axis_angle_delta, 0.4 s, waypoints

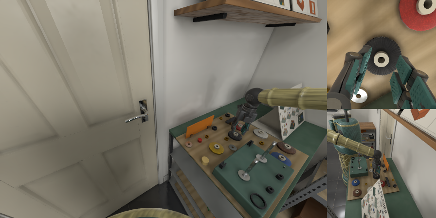R 796 -80 75, -1 0 -100, 17 -98 0, 43. Camera 126 47 562, 70 45 -56, 54 -84 0

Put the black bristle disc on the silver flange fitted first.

position: -0.1 0.0 -2.7; rotation: 0.57 -0.82 0.00 1.0
